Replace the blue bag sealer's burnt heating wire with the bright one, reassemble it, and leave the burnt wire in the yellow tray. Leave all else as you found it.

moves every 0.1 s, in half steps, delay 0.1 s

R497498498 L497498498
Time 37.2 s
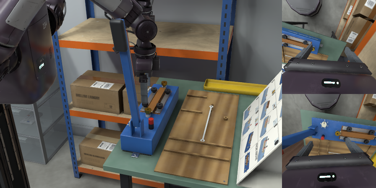C527 R500625493500600500508500600110e451515442 L499615584500600500508500600110e428527603

R498494499 L497494498
R498484499e502490504 L498484499e505486499
R497472498e505474503 L498470499e505470499
R497460498e503464502 L497458498e505460499
R497452498e499460502 L495450497e504456498
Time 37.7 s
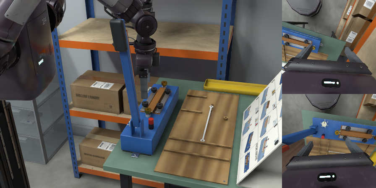C527 R500620493500600500508500600110e451512442 L499610585500600500508500600110e428523603

R499448497e499458502 L497448498e503456495
R498454496e501462503 L498454499e505458496
R497460498e502464504 L498460499e506462497
R498464499e504466505 L498464499e507462500
R498460499e504464505 L498460496e505460499
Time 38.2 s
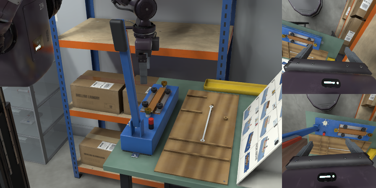C527 R500607493500600500508500600110e450500442 L499598585500600500508500600110e428512602

R497458498e502462504 L497458498e505460499
R497460498e503464502 L497458498e505460499
R497462498e505466503 L497460498e505462499
R497460498e502464504 L497460498e505460499
R499460497e502464504 L497460498e505460499
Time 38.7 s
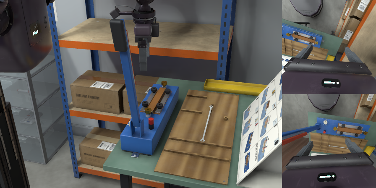C527 R500597493500600500508500600110e450489442 L499587584500600500508500600110e428501602

R498464496e504466505 L497464498e507462500
R497474498e509472505 L498474496e509466501
R497488498e509486505 L498486496e509482501
hold
hold
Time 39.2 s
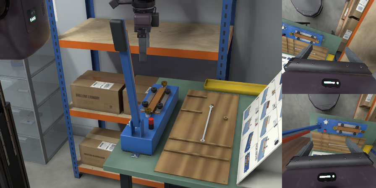C527 R500590492500600500508500600110e451480442 L499580584500600500508500600110e428492603

R498496499
hold
hold
R482498499
R463498499
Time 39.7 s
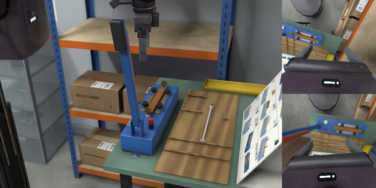C527 R499590493500600500508500600110e451480442 L499580584500600500508500600110e428492603

R438498499
R415498499
R405498493
R402498485
R408498472
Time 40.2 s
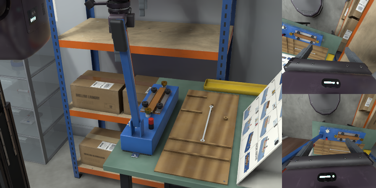C527 R479590492500600500508500600110e446476437 L499580584500600500508500600110e428492603

R413500459 L498498499
R420500447
R430498441
R449498449e492502447
R467500462e502510457
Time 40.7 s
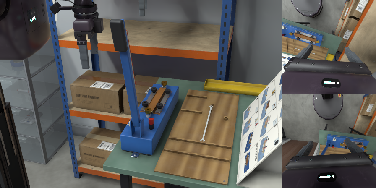C527 R458590480500600500508500600110e438471423 L499580584500600500508500600110e428492603

R483500481e502506480
hold
hold
R497500498
hold
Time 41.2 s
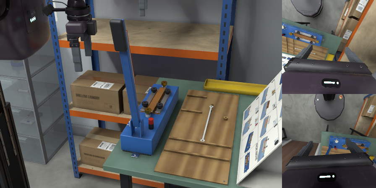C527 R455590477500600500508500600110e438472418 L499580585500600500508500600110e428492603

hold
R498498496 L495500501501504498500
L491506511501510498500
L486510520503514499500
L480514526503520499500
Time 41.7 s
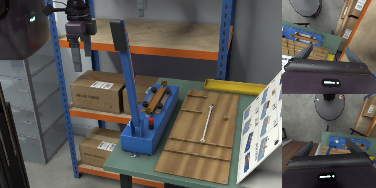C527 R455590476500600500508500600110e438472417 L498581586500600500513500599110e427493604

L477518528503526499500
L471522530503530499500
L469528530504534500500e478518517
L465534528504540500500e477524519
L462540526503546502500e477528519
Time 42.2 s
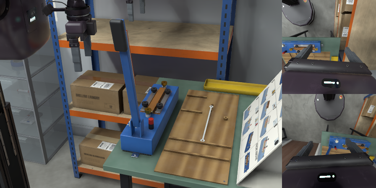C527 R455590476500600500508500600110e438472417 L491588595501600503541497591110e421496607

L459544523503550502500e477530519
L457550514501556503500e477534519
L458552505501560503500e480538518
L458554496501564503500e482544519
L460556486500566504500e486546520
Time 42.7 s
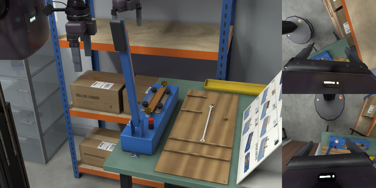C527 R455590476500600500508500600110e438472417 L480602600501600503582497557110e413505613

L462556478500568504500e493546517
L466554471498572503500e493550517
L469552466498572503500e495550516
L472548461499572502500e500542512
L472542456497572501500e502540508
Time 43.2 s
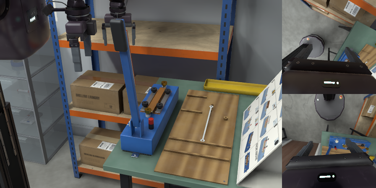C527 R455590476500600500508500600110e438472417 L471618593499600502600501493110e410517617

L477536456497568501500e508540507
L481532457497564501500e513538505
L483528458498560499500e509534505
L485522461498556499500e512528503
L485518466500550500500e511522504
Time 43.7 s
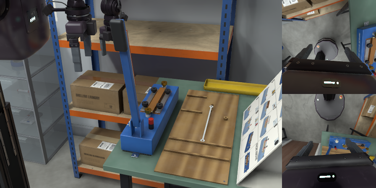C527 R455590476500600500508500600110e438472417 L466628581499600500576500435110e412527619

L487514471500542500500e513520501
L491510476499534497500e509514501
L490506481501526498500
L496502486500518500500
L495502493500508500500
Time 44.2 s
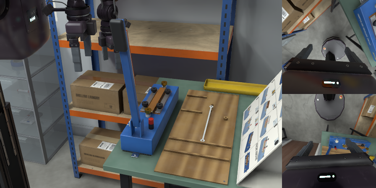C527 R455590476500600500508500600110e438472417 L464632574500600500549500413110e414532620

L498500496500502500500
hold
L498498499
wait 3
L497498498
L495496497
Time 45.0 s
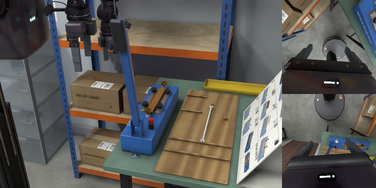C527 R455590476500600500508500600110e438472418 L464632574500600500547500412110e415532620

hold
hold
hold
B500501496
B500504487
B500507475
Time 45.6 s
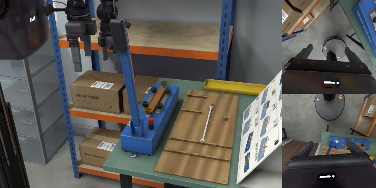C527 R455590476500600500509500600110e438472417 L464632574500600500547500412110e415532620

B501510463
B501512452
B501515444
B501517437
B502519431
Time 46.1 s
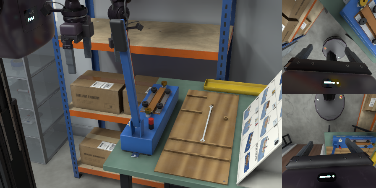C527 R453590472500600500524500597110e427472417 L477632567500600500533500405110e436532620

B502520427
B502520425
B502519425
B502519428
B502518432
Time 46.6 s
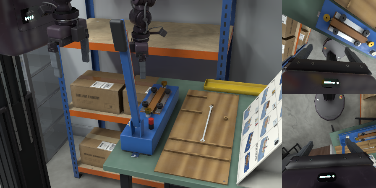C527 R448590466500600500550500586110e408472419 L498632550500600500505500400110e473532612

B501517438
B501515446
B501512455
B501509465
B500506476
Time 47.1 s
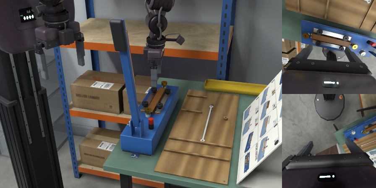C527 R443590461500600500569500573110e393472425 L510632532500600500482500402110e501532598

B500503488
hold
hold
hold
hold
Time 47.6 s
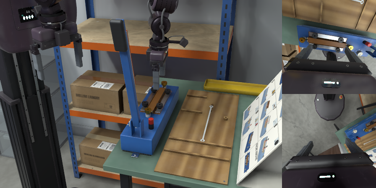C527 R442590460500600500572500570110e391472427 L512631528500600500478500403110e506532595

L499500502500502500460
L501502505500518500460
L503506511500536500460
L506510517500554500500
L510512522500568500460
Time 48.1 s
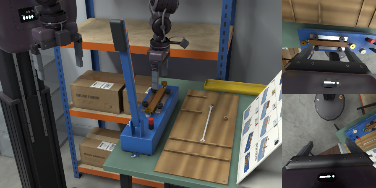C527 R442590460500600500572500570110e391472427 L513632530500600500464500407102e505532595

L513512526498576499460
L513514526498580499469
L514514527500582500500
L513514526500584500500
L513516526498584499500
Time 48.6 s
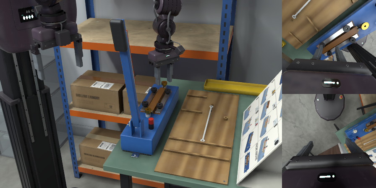C527 R442590461500600500572500570110e391472427 L517637537499600500411500455042e502528597

L511516525498582499500
L509518521500582500500
L507522516500584500500e503512499
L502528508500584500500e505518499
L499530502498580499500e512514491
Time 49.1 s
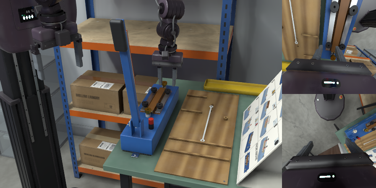C527 R442590460500600500572500570110e391472427 L521642543499600500406499533042e502527598

L497528501501554498500
L498522499501524498471
L496512500500508500500
L497502501
hold
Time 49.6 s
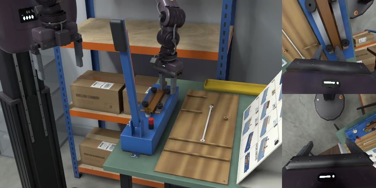C527 R442590460500600500572500570110e391472427 L521649543500600500428500569042e504530596

hold
hold
hold
hold
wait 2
L497498501500452500500
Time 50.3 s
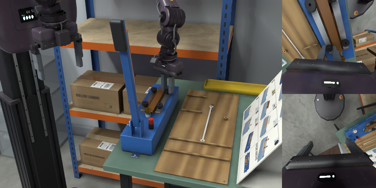C527 R442590460500600500572500570110e391472427 L521649543500600500427500569022e504530596

L496498500500402500500
L497498498500384500500
L497498498500384500500
L497498498500384500500
L497498498500384500500
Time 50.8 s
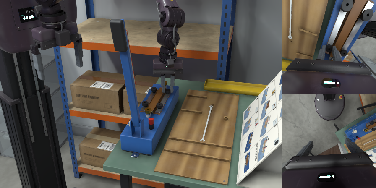C527 R442590461500600500572500570110e391472427 L521649543500600500400500494022e504530596

L498498499500384500500
L498498499500384500500
L498498499500384500500
L498498499500384500500
L498498499500384500500
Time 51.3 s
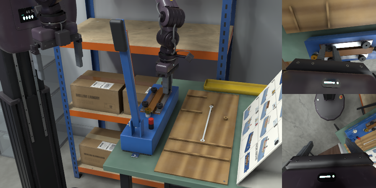C527 R442590460500600500572500570110e391472427 L521649543500600500462500407022e504530596

L498498499500384500500e498510503
L498498499500384500500
L497498501500384500500
L497498501500384500500
L497498501500384500500
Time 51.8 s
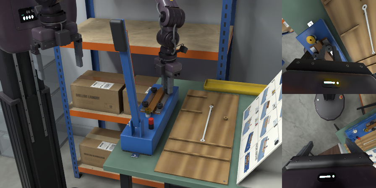C527 R442590461500600500572500570110e391472427 L521649543500600500567500426022e504531596

L497498501500384500500
L497498501500384500500
L497498501500384500500
L497498501502384501500
L497498501502384501500
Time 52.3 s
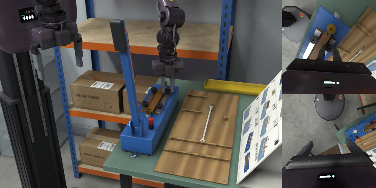C527 R442590460500600500572500570110e390472427 L521649543500600500596500528022e503531597

L497498501500384500500
L497498501500384500500
L496498500500388500511e497508505
L496498500500406500500
L496498500500436500500
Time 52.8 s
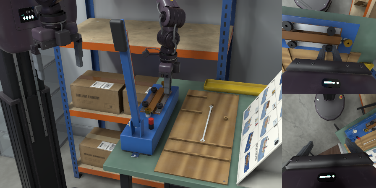C527 R442590460500600500572500570110e391472427 L521649543500600500518500598022e503531597

L496498500500490500500
L496498500500542500500
L497498501500582500500
L500500500500606500500
L500500500500614500500
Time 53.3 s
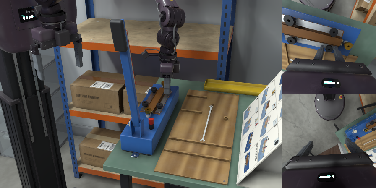C527 R442590460500600500572500570110e391472427 L521649543499600500525500597033e503531597

L497498501500616500500
L497498501500616500500
L498498499498616499500
L496498500500616500500
L497498501501618498500
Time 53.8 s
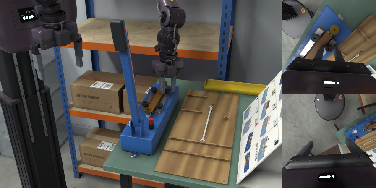C527 R442590460500600500572500570110e391472427 L521649543499600500598501520033e504531596

L497498501500616500500
L498498499500616500500e498502503
L497498501500616500500
L497498501498616499500
L496498502500616500500
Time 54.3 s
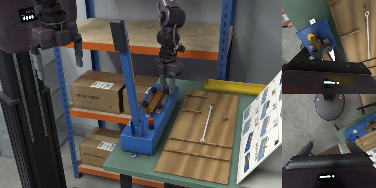C527 R442590460500600500572500570110e390472427 L521649543500600500560500420033e504531596

L498498499500616500500
L498498499500616500500
L498498499498616499500
L496498500498616499500
L497498501500616500500
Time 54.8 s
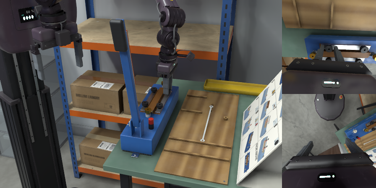C527 R442590460500600500572500570110e390472427 L521649543500600500454500411033e504530596

L497498501500616500500e498506503
L498498499500616500500
L498498499500616500500
L497500501500616500480
L497500501500616500500
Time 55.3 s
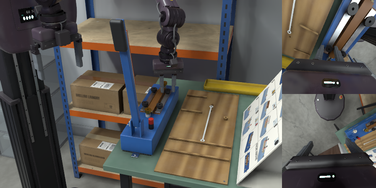C527 R442590461500600500572500570110e390472427 L521649543500600500400500503033e504530596

L497498501500608500500
L496498500500566500500
L498498499498522499500
L497498501
hold
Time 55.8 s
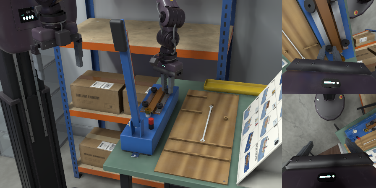C527 R442590460500600500572500570110e390472427 L521649543500600500429500570023e504529596

hold
hold
L497498501500450500500
L497498501500400500500
L497498501500386500500
L497498501500384500500
